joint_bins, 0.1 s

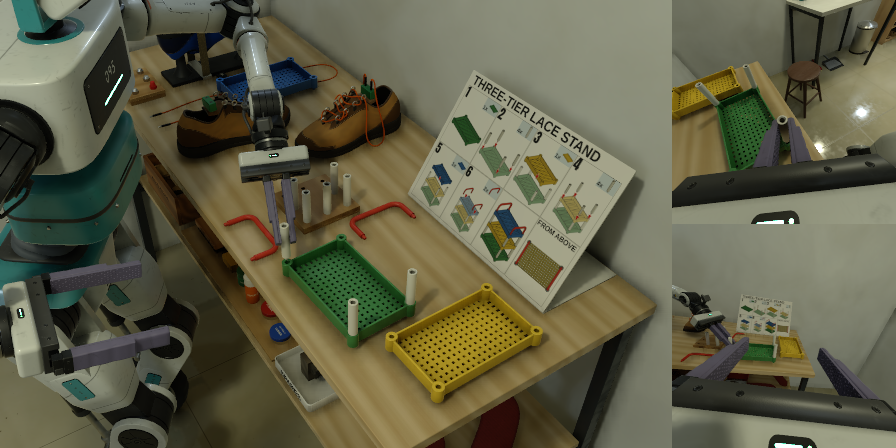R joints -38 15 78 133 -59 77 -52, 283 -386 285, 86 48 -16, 49 -87 1, 128. L joints 71 42 -94 115 -109 30 -1, 423 -40 103, 19 -75 -63, -97 -25 0, 15. Torso joints 356. Camera 577 -1042 979, -5 77 -64, 100 5 -1

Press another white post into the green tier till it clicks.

128 128 128 128 128 128 128 255 127 128 128 127 128 127 127 1 128
